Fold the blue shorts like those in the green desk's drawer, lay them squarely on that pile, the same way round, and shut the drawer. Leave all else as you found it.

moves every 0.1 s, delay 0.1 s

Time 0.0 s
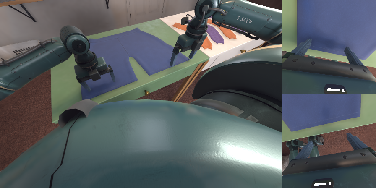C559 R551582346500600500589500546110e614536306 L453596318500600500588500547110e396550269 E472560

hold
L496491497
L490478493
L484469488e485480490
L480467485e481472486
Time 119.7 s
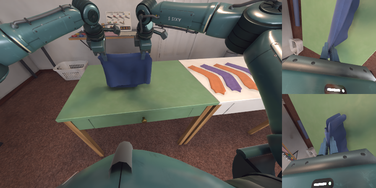C543 R502554382493590543513543411008e566510315 L453555375494590544513544411008e409523295 E491543

R502514484503500500500 L502514484503500500500
R502514484503500500500 L502514484503500500500
R503515485503500501500 L502515484503500501500
R503515485504500501500 L503515485503501501500
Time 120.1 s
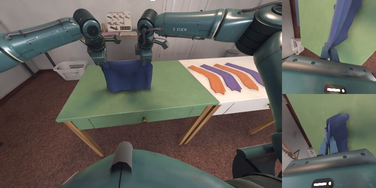C543 R503560375493588547513548413008e573511314 L454561368493588548513548413008e403526292 E491543

R503515485504500500500 L503515485504501500500
R502515484503500500500 L502516484504500500500
R502515484503500501500 L502516484503500501500
R503516484503500501500 L502516484503500501500
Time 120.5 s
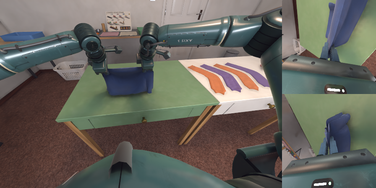C543 R504567369493585552512553416008e577512313 L455567362493585552512553416008e398529289 E491543

R503516484504500500500 L502515484504500500500
R502515484504500500500e505500498 L502516484504500500500
R502515484504500501500e504500498 L502515484504500501500
R503515484503500501500 L503515484503500501500
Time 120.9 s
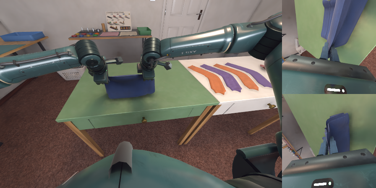C543 R505573362492582556512557419008e580513312 L456574355492582557512557419008e394533287 E491543

R503514483503500500500 L503515484503500501500
R503514483504500500500 L502515484503500501500e496504497
R502514483504500500500 L502514483504500500500
R502514484504500501500 L502514483504500500500
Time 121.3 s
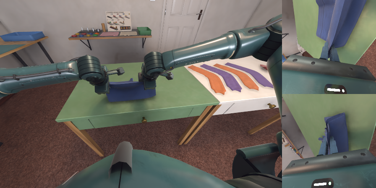C543 R506579355491579561512561422008e582514312 L457580348491579561511561422008e392535286 E491543

R502514484504500501500 L502514484504500500500
R503513484504500501500 L503513485504500501500
R503512484504500500500 L503512484504500501500
R503511485505500500500 L502512484504500501500
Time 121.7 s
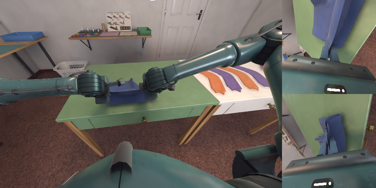C543 R507585348490575565511566425008e582517313 L458586341491575565511566426008e391539284 E491543

R502511485505500501500 L502511485505499501500
R502511485504500501500 L502511485505499501500
R502511485504500500500 L502511486504500500500
R502510485504500500500 L502510486504500500500
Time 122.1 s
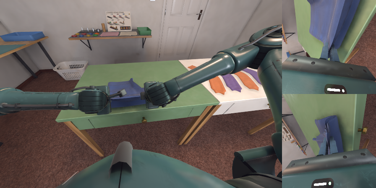C543 R508590342490571570510571430008e581521314 L459591335489570570510571430007e391542285 E491543

R502510486504500501500e492506504 L502510486504500501500
R502509486504500501500 L502509486504500501500
R502508487504500500500 L502509487503500501500
R502508487503500500500 L502508488503500500500
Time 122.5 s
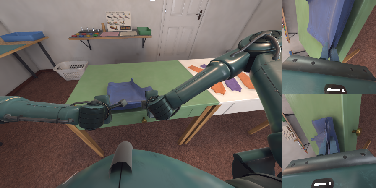C543 R509594336489566574509575434008e578524316 L460595329489566574510575434007e391547285 E491543

R502508488503500501500 L502508488503500501500
R502508489503500501500 L502507488503500501500e504506503
R501507489503500500500 L502507489503500501500e503506503
L501504494502500500500e501504501
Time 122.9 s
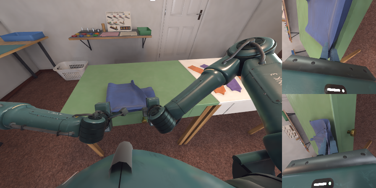C543 R510598331489563577509578438008e575528318 L461598324489563577509578438007e393550285 E491543

R500501498501500500500 Le501500501
hold
hold
R500499500500500500510 L500498500500500500510
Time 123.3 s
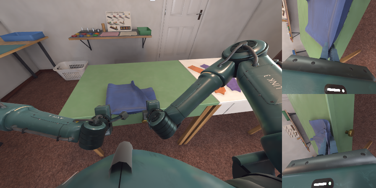C543 R510598329489561578509579439008e574529318 L461599322489562578509579439007e394551286 E491543

R500497500500500500516 L500497501500500500517
R500496501 L499496501
R500496501500500500513 L499496501500500500511
R500496501 L500496501
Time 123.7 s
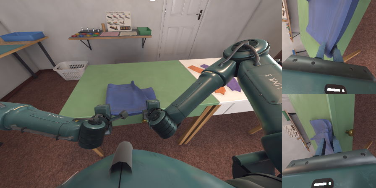C543 R510597329489562578509579439024e574529318 L461598322489562578509579439025e393550286 E491543

R500496501500500500508 L500496501500500500508
R500496502 L500496501
R500496501 L500496501501500500503
R500498498 L500498498
